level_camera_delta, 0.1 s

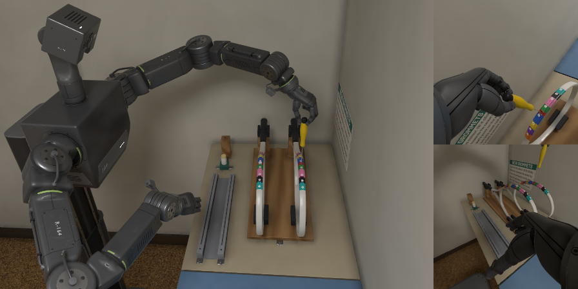R -178 809 876, -34 80 50, 87 6 49, 81, tips 13 -10 103, 18 89 104, 3 90 105, -11 90 102, -24 88 86. L 230 648 1065, 3 100 3, -92 2 39, 11, tips 13 -27 104, 20 -51 105, 6 -49 105, -9 -36 47, -18 -35 43. Base. Camera 1097, -4 56 83, 100 8 0

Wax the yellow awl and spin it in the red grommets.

R500500500r500500500 L500507500500500500489t500492497i499505498m500505498r500500500l500500500 B500500500
